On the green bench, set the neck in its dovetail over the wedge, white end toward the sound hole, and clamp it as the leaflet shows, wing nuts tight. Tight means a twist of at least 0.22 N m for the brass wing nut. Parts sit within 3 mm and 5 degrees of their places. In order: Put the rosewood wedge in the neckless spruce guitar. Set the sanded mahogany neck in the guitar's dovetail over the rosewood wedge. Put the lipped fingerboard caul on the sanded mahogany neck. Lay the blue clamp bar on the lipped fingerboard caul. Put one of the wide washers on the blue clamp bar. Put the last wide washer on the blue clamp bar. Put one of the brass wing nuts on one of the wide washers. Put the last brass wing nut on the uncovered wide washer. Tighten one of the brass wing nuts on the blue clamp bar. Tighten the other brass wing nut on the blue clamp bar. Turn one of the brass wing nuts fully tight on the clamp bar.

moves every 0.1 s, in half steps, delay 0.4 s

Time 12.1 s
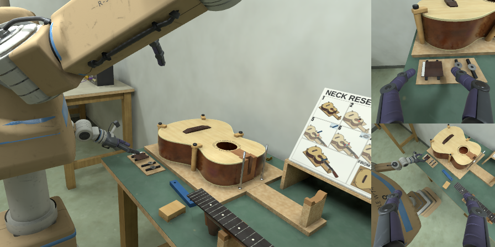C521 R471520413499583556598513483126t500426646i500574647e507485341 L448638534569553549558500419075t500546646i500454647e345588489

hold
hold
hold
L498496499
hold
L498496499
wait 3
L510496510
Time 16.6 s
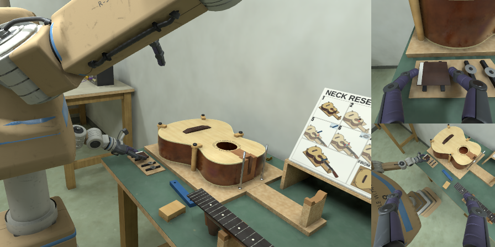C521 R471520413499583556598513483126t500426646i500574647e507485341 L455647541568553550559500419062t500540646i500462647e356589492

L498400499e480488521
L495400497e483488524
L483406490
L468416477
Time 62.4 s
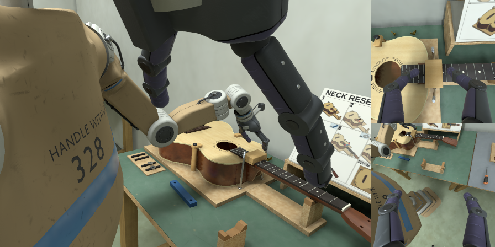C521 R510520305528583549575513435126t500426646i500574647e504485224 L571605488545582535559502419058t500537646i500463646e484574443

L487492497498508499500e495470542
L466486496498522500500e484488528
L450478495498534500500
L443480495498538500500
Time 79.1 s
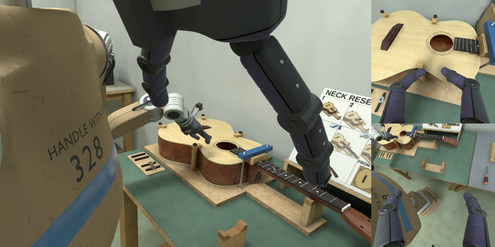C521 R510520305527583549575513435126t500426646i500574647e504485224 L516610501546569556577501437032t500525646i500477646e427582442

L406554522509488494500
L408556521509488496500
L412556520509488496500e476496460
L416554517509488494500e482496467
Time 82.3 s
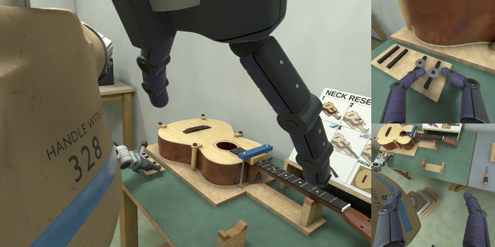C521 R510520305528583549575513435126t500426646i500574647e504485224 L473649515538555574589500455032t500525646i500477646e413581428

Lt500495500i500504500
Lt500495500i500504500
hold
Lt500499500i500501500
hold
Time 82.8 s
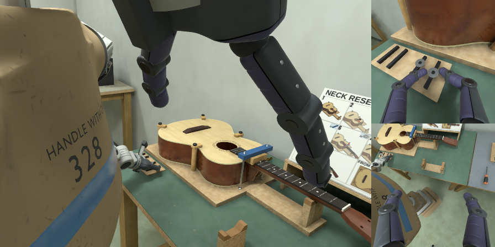C521 R510520305528583549575513435126t500426646i500574647e504485224 L473649515538555574589500455022t500519646i500480646e413581428

hold
Li500502499
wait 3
L498494499i500501500
L498488499
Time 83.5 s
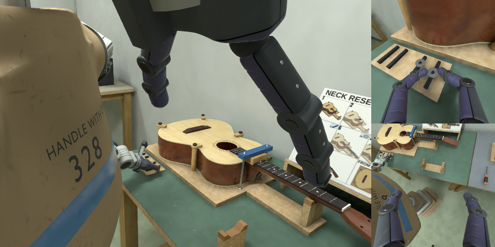C521 R510520305528583549575513435126t500426646i500574647e504485224 L473649515538555574589500455020t500518646i500481646e413581428

L498478500t500499499
L500456500t500498499i500503499
L498440499e468480503
L498454499
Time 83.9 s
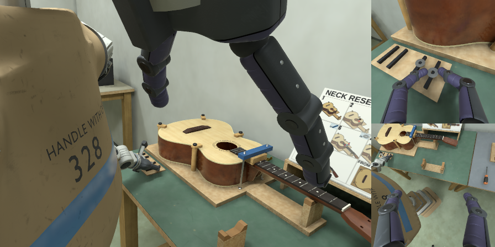C521 R510520305528583549575513435126t500426646i500574647e504485224 L473649515538555574589500455020t500518646i500481646e413581427

hold
Li500502500
hold
L503494497500502500500
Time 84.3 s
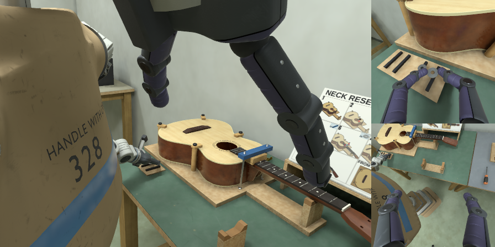C521 R510520305528583549575513435126t500426646i500574647e504485224 L473640515537555574589500455020t500518646i500481646e408578428

L521482485500504500500
L543466472500506500500
L565452460500508500500
L576442456500510500500
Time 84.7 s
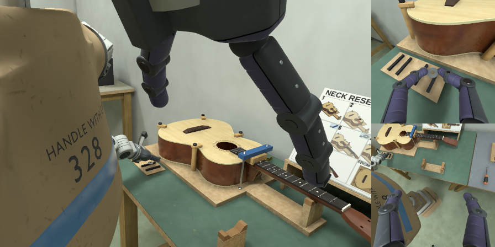C521 R510520305528583549575513435126t500426646i500574647e504485224 L473639515538555574589500455020t500517646i500481647e408578428

L580440457500510500500
L583440458500510500500e527514508
L584440462500512500500
L585440466500512500500
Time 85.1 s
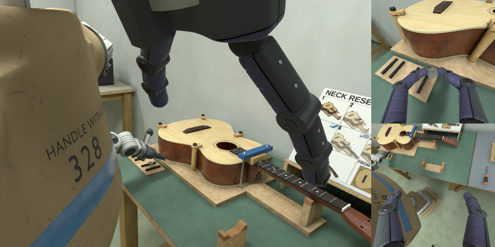C521 R510520305528583549575513435126t500426646i500574647e504485224 L483632509541556572587500451020t500517646i500481647e409579426

L587442470500512500500
L592446471500512500500
L595454474500512500500t500499500i500503499e571518525
L597462478500512500500e578514527
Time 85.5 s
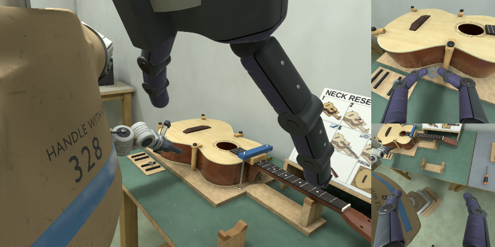C521 R510520305528583549575513435126t500426646i500574647e504485224 L501620501546556569583500444020t500517646i500481647e416583428

L602468481500514500500e584510528
L605470484500514500500i500502499e588506525
L602472489500514500500e587500523
L605472492500514500500
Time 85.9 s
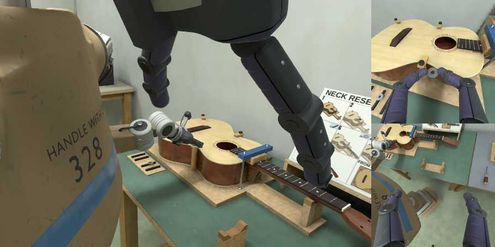C521 R510520305528583549575513435126t500426646i500574647e504485224 L521610495552556565578501437020t500518646i500481647e431587433

L606476498500514500500
L607482502500514498500
L607488508500514498500
L605492511500514498500e592470509
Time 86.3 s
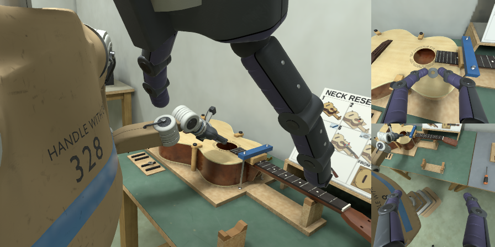C521 R510520305528583549575513435126t500426646i500574647e504485224 L543605492557556560571501430019t500518646i500482646e450587438

L602492513500512500500
L592496516498512500500
L564504512498510499500
L538512506500506498500
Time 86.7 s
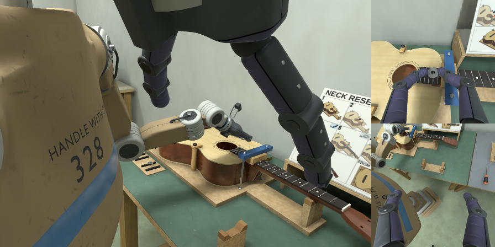C521 R510520305528583549575513435126t500426646i500574647e504485224 L566602494563556554565501424019t500518646i500482646e469583439

L515516501
L502514500
L496508499
hold
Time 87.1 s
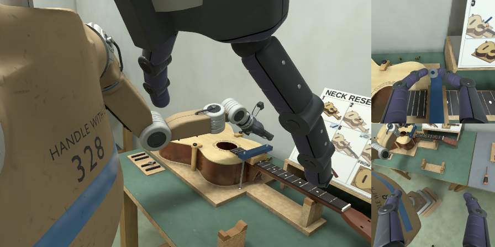C521 R510520305528583549575513435126t500426646i500574647e504485224 L583602497566556550559501420019t500518646i500482646e482576441

hold
hold
L498506499
L495512497498502499500
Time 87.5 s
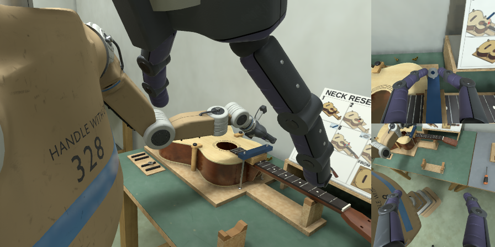C521 R510520305528583549575513435126t500426646i500574647e504485224 L584605497566556549559501419019t500518646i500482646e483576440

L495512497
L496506499
hold
hold
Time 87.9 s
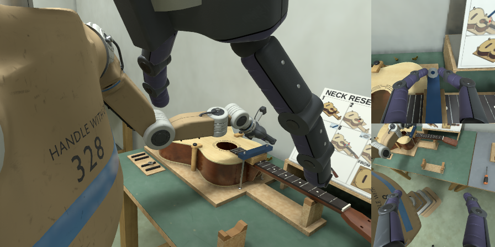C521 R510520305528583549575513435126t500426646i500574647e504485224 L584607497567556549559501419019t500518646i500482646e483576440

L498496499
hold
Lt500498499i500501500
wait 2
Li500502500
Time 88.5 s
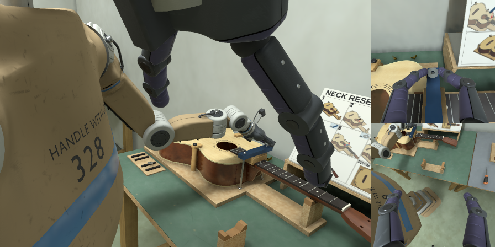C521 R510520305528583549575513435126t500426646i500574647e504485224 L584608497567556548558500419019t500518646i500482646e482576440

Lt500499500
hold
hold
L498494499t500499500i500502499
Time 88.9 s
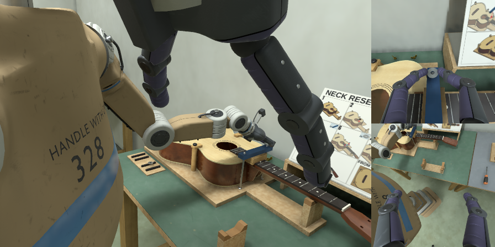C521 R510520305528583549575513435126t500426646i500574647e504485224 L584608497567556548558500419019t500517646i500481647e482576440

L500494498500500502500t500499500
L500496498t500496500i500505500
L498498499t500496500i500503500
L496502499t500496500i500503500
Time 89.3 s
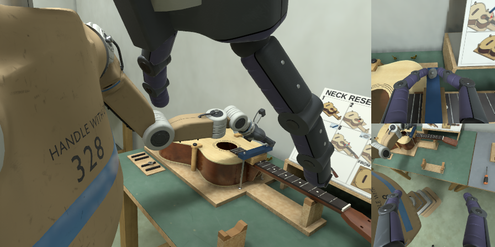C521 R510520305528583549575513435126t500426646i500574647e504485224 L584608497567556548558500419016t500516646i500483646e482576440

L498502499t500496500i500504500
L498502499t500496500
L498500499t500496500i500504500
Lt500496500i500499500
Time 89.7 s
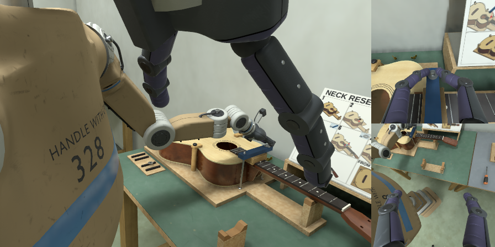C521 R510520305528583549575513435126t500426646i500574647e504485224 L584608496567557548558501419009t500512646i500487646e483576440

Lt500499500i500502500
Lt500500499i500502499
hold
Li500502499
Lt500499500i500500501
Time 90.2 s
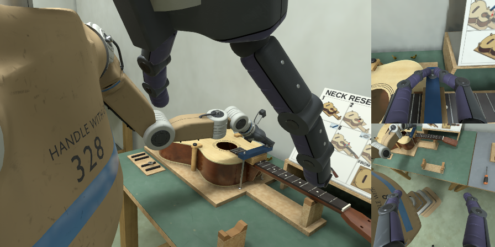C521 R510520305528583549575513435126t500426646i500574647e504485224 L584609496567557548558501419004t500508646i500488647e483576440

Lt500500501i500498501
Lt500503500i500496500
Lt500505500i500494499
Lt500515500i500485500
Lt500512500i500484500
Li500491500
Li500499500
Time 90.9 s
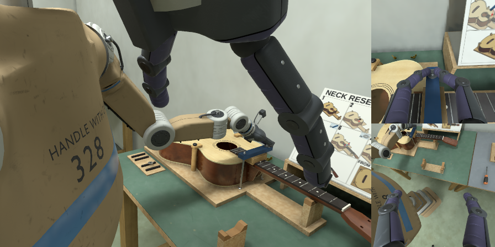C521 R510520305528583549575513435126t500426646i500574647e504485224 L584609496567557548558501419007t500510646i500487647e483576440

Li500503500
Li500503500
L498492499i500502500
L498484499
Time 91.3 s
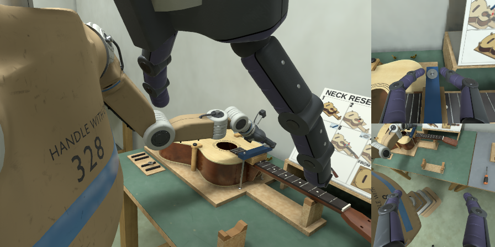C521 R510520305528583549575513435126t500426646i500574647e504485224 L584609496567557548558501419033t500523646i500473646e483576440

L498468500
L498454500
L498456499
L498468499
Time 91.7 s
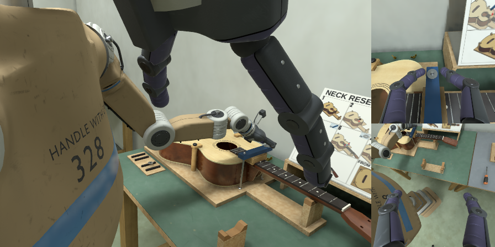C521 R510520305528583549575513435126t500426646i500574647e504485224 L584608496567557548558501419030t500523646i500476646e483576440

hold
L498492500
hold
hold
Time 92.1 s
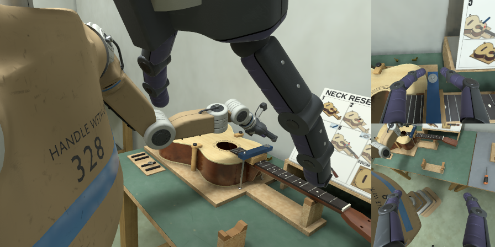C521 R510520305528583549575513435126t500426646i500574647e504485224 L584601496567557548558501419030t500523646i500477647e483576440

L470500505502498500500t500503500i500498500e477512507
L441504512e452524507
L412508518500496500500e433534501
L396508522e425534495
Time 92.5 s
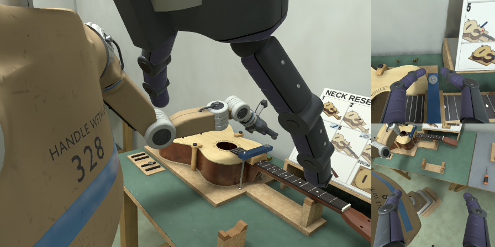C521 R510520305528583549575513435126t500426646i500574647e504485224 L584600496567557548558501419030t500523646i500477647e483576441

L388512524500496500500e420532490
L387512526500496500500e421528485
L391512525500496498500e426522482
L389512526500496500500e428518480
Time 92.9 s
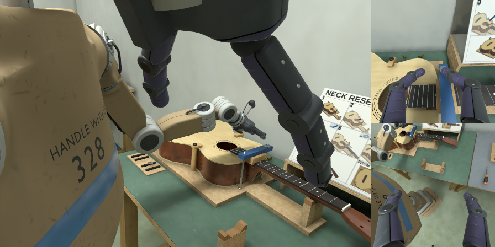C521 R510520305528583549575513435126t500426646i500574647e504485224 L569602500566557550560501420035t500526646i500475647e470582441

L388512524500496500500e432514481
L387512524500494500500e432510483
L388512524
L387512526500496500500
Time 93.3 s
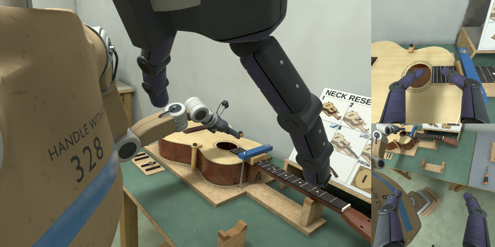C521 R510520305527583549575513435126t500426646i500574647e504485224 L546604505565556552562501422035t500526646i500475647e454587437

L389512526500496500500
L391514525500496500500
L388518524498496500500
L390524523498496500500
